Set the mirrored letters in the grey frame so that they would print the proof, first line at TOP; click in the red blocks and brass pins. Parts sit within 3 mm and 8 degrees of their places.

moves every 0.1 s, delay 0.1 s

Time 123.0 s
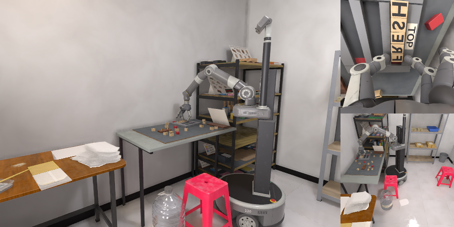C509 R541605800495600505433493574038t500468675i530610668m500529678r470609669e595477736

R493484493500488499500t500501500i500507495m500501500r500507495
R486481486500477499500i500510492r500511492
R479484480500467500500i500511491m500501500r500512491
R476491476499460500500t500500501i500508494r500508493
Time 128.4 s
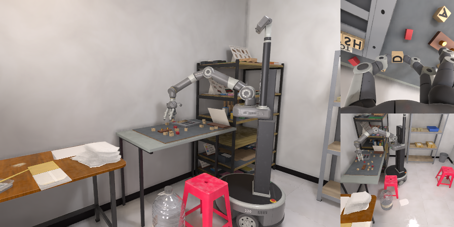C509 R505594759497600495448494415028t500474676i530610668m500525678r470610668e590483733

R522497511500542499500
R522498511500543499500
R523499512500542500500
R522500511500542500500
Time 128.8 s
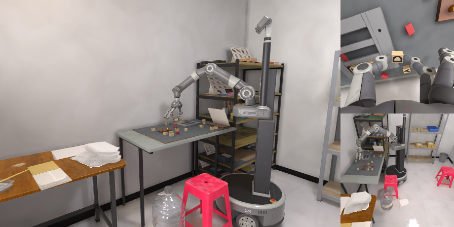C509 R514593764494600498406494465028t500474676i530609668m500525678r470610668e594474729

R522500511500543500500
R521502511500542500500
R522502511500541500500
R520503510500539499500
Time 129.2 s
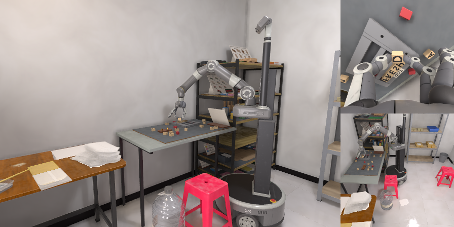C509 R524594769494600502405493530028t500474676i530609668m500525678r470610668e596468724

R517505509500534499500
R513509507500526500500
R509510506500518500500
R505508502500509500500
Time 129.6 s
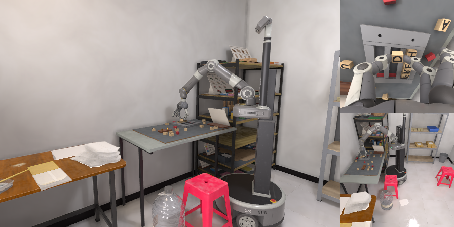C509 R531597773495600504429494570028t500474676i530609668m500525678r470610668e595467720

R501505500
hold
hold
R500500500500500500500
hold
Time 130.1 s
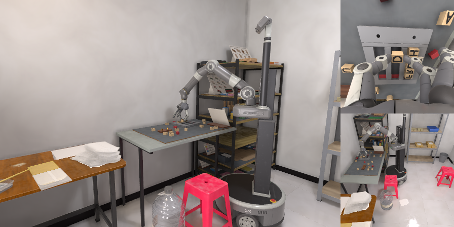C509 R532599773495600504433494574028t500474676i530609668m500525678r470610668e594468720

Rt500503499m500496499
R500504499t500501500m500499500
R499509498t500501500m500499500
R499512498t500501500m500499500
R499512499t500501500
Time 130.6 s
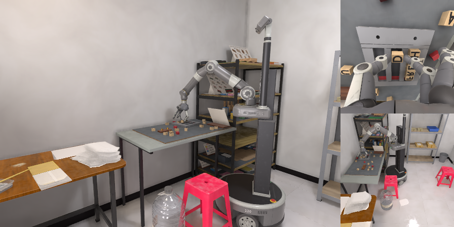C509 R532602773495600504433494574029t500473676i530609668m500526678r470610668e593470721

R500509499
R499506499
hold
R500501500m500498499
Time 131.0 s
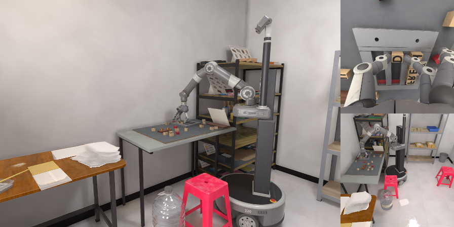C509 R531605772495600504433494574030t500473676i530609668m500526678r470610668e592471721

hold
hold
Rm500498499
Rt500497499m500502499
hold
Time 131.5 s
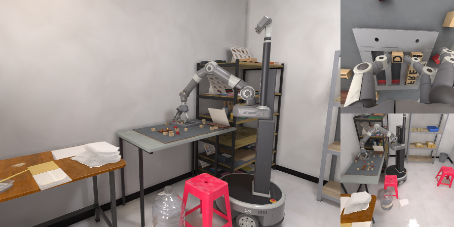C509 R531605772495600504433494574029t500473676i530609668m500526678r470610668e592471721

Rt500496499m500503499
Rm500501501
R500498500t500497500m500501501
R500494500
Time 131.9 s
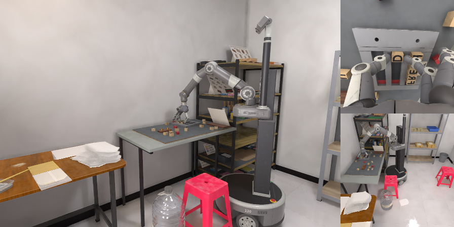C509 R531605772495600504433494574035t500470675i530609668m500528677r470610668e592471721

R498487493500495500500t500499501i500501499r500501499
R494479481500486500500t500500501i500508495r500508495
R489479467500476500500t500501500i500511492r500511492
R487487455500467500500t500501500i500511492r500511492
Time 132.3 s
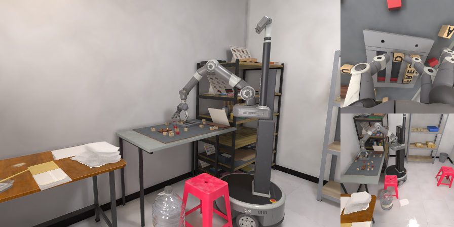C509 R530598767494600504422493563036t500469676i530614665m500528678r470615665e594468719

R484494448500461499500i500507494r500507494
R483497447500460499500i500505496
R483499447500460500500r500502498
R484500447500460500500r500504496
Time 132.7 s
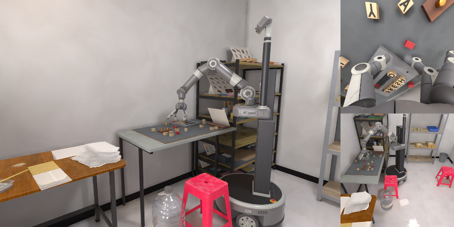C509 R522596744494600501401494508036t500469676i530624658m500528678r470621660e596463714

R484501449500462500500
R485503453500466500500
R488506463499473500500r500503497
R492509474499481500500
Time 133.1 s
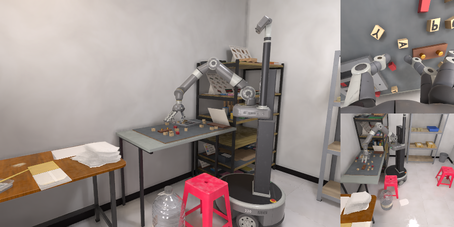C509 R515597722494600498411494454036t500469676i530624657m500528678r470621660e595464711

R496510485500489500500
R498507493500495500500r500503497
R500503498
hold
